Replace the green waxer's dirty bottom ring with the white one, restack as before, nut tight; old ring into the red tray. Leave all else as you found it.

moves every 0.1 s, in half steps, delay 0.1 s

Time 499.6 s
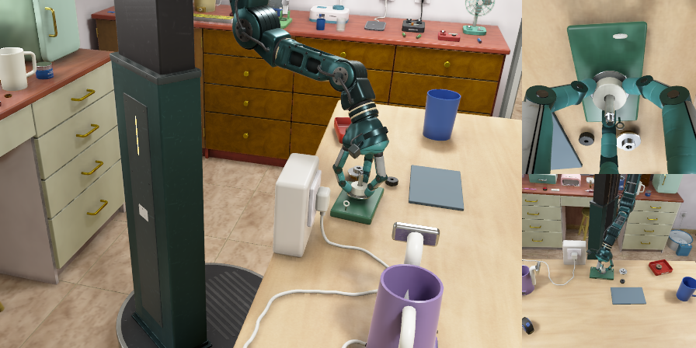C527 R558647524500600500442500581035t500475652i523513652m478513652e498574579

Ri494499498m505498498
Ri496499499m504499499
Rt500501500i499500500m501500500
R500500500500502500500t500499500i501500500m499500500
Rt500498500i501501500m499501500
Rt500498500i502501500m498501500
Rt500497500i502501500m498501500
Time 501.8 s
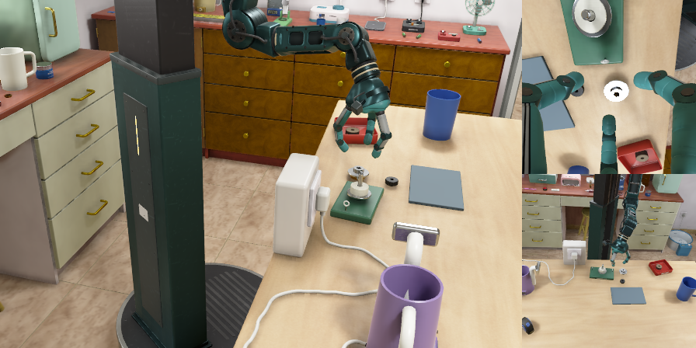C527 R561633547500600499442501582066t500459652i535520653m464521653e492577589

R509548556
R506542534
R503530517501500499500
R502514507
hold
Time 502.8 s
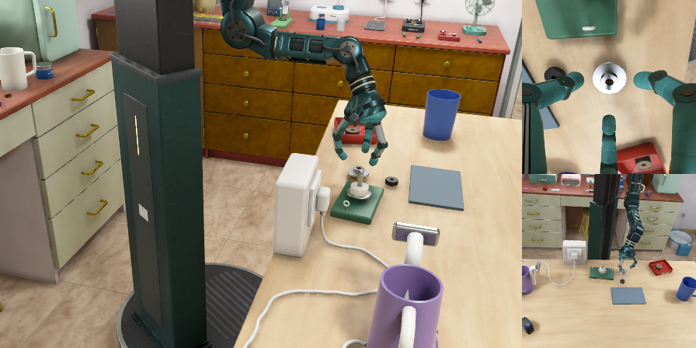C527 R563644558501600500442500582066t500459652i535520653m464521653e490577592

R499538501
R500542500t500503500i497498500m503498500
R500536500t500508500i492496500m507496500
R500524500t500503500i498499500m502499500
R500512500t500505499i494496498m506496498
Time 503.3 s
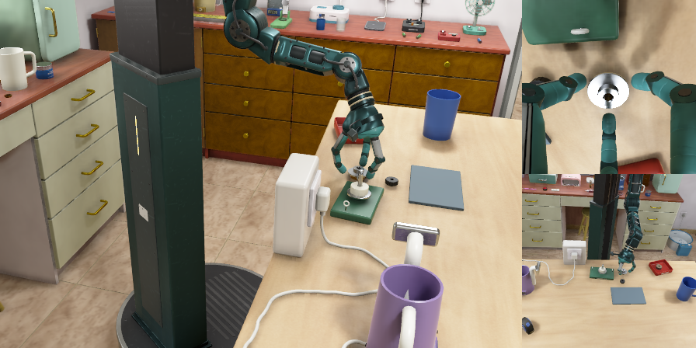C527 R563654558500600500442500582056t500464652i531518653m468518653e492577591

Rt500502500i498499500m502499500
R500500500t500505500i496498500m504498500
Ri497498501m503498501
Rt500502500i499500500m501499500
Rt500502499i496497498m504498498
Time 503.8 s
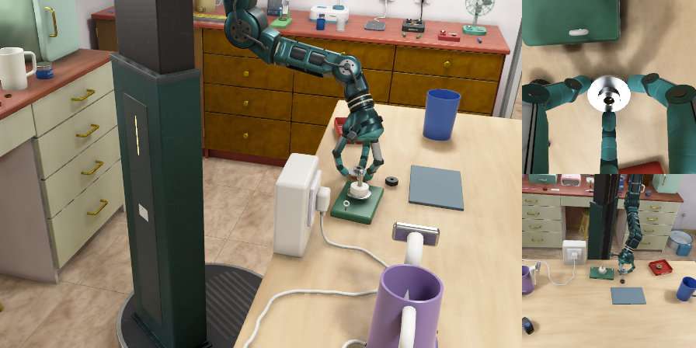C527 R563655558500600500442500582049t500467653i528516653m471516653e492577591

R500498500t500506498i491495497m508495497
R500478500
R500456497m507496498
R497440483t500505499i494496498m506496498
R494436466t500504499i496498499m504497499
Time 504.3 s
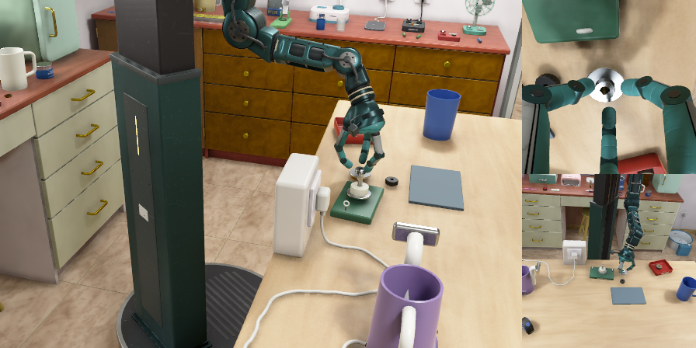C527 R563648558501600500442500582034t500473651i521512650m478512650e491577591

R492438445t500497502i505503503m496503503
R493456449t500496502i506504503
R497480475
hold
hold
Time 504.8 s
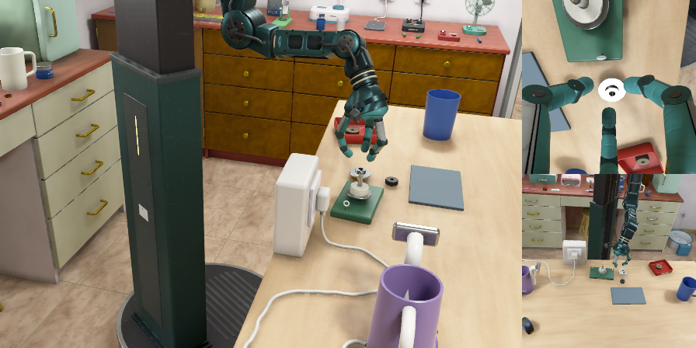C527 R561637548501600500442500582041t500471652i525514653m475514653e491577590

R506506523t500498500i502501500m498501500
R511514541t500493500i507504500m493504500
R512528545t500489500i510506500m490506500
R511538535
R506528520
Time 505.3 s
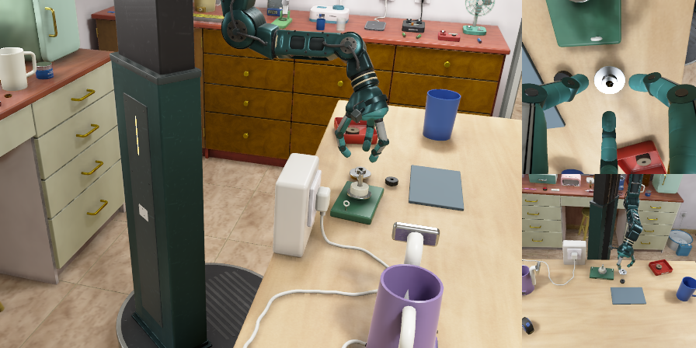C527 R563642556500600500442500582058t500462653i532519653m468519653e491577591

R502510507t500498500
hold
hold
R500512500
R500528500
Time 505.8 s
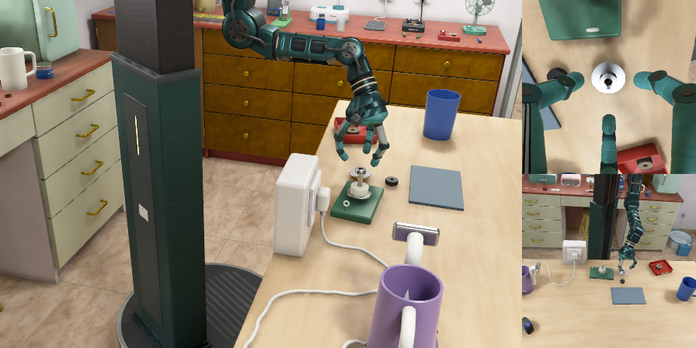C527 R564644557500600500442500582065t500459653i535520653m465520653e491577591

R501540499
R500542500t500503500i497498500m503498500
R500536500t500508500i492495500m508495500
R499526501t500502500i497499499m503498499
R500512500t500505499i493496498m507496498
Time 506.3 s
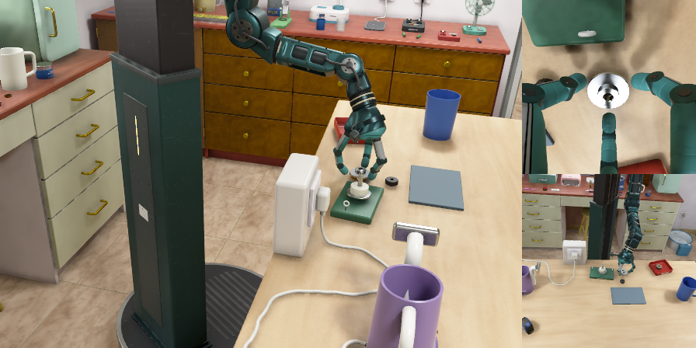C527 R564654557500600500442500582055t500464653i531518653m469518653e493577591

R500504500t500504500i497498500m504498500
Ri496498500
Rt500499501i501500501m500500501
Rt500502499i496498498m504498498
Rt500506498i492495497m508495497
R500498500
